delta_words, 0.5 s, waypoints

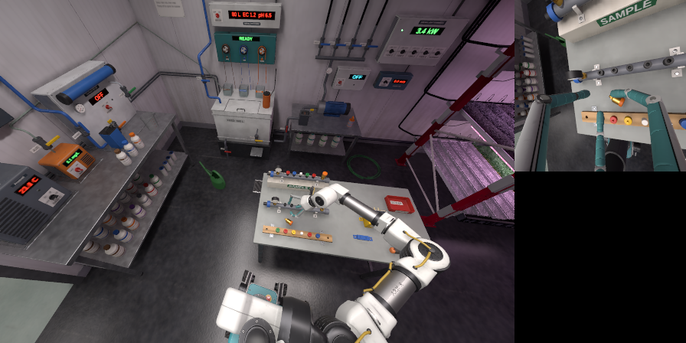R 209 955 451, -32 91 26, 61 41 -68, 47, tips 0 -30 200, 26 15 199, -25 15 200. Base. Camera 1119, 0 80 60, 100 0 0

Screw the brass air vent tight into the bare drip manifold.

R right 29 down 27 near 27 tipaway 25 ccw 43 tipright 8 open 1t500500500i500501500m500500500 B500500500
